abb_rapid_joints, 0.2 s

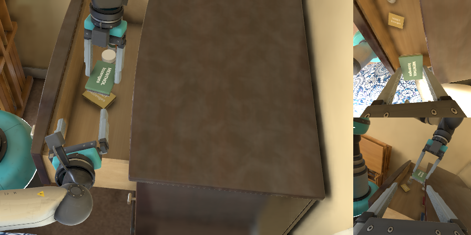R joints 78 61 -100 82 -17 70 -123, 394 -143 317, -12 94 -33, 94 21 27, 80. L joints 96 28 -101 95 104 -69 -36, 413 -1 297, -4 -26 -96, 98 -18 0, 57. Torso joints 123. Camera 555 -644 1112, 3 56 -83, 99 7 9
T_ROB_R: MoveAbsJ [78.0,61.5,-100.2,81.8,-16.7,70.4,-123.0], vmax, fine, tool0;
T_ROB_R: g_MoveTo 80.0;
T_ROB_L: MoveAbsJ [96.1,27.8,-100.7,94.7,103.7,-69.2,-36.5], vmax, fine, tool0;
T_ROB_L: g_MoveTo 57.0;
Set_torso [123.2];

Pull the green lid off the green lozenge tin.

T_ROB_R: MoveAbsJ [67.7,61.1,-97.7,84.5,-5.1,61.9,-125.6], vmax, fine, tool0;
T_ROB_L: MoveAbsJ [96.4,27.9,-100.4,94.7,104.0,-69.7,-36.6], vmax, fine, tool0;
T_ROB_L: g_MoveTo 47.3;
